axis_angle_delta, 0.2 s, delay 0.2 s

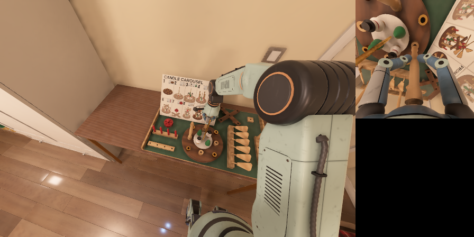R 500 155 148, 0 -1 -100, 99 -16 0, 13, tips 0 -15 146, 13 7 146, -12 7 146. Base. Camera 43 228 743, 57 15 -81, 25 -97 0

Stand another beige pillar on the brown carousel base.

position: 0.1 0.2 -0.7; gripper: 0.0; thumb: 0.0 0.9 -0.4; index: -1.1 -0.7 -0.7; middle: 1.3 -0.7 -0.7
base: 0.0 0.0 0.0
